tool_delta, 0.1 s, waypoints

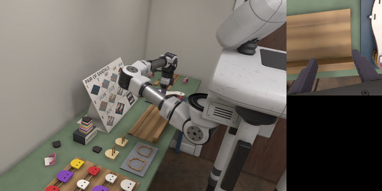R 188 635 1218, -2 100 -1, 27 2 96, 62. Base. Camera 761, 5 47 88, 99 -11 0

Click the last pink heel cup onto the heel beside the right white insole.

R528452493501499494500 B500499500
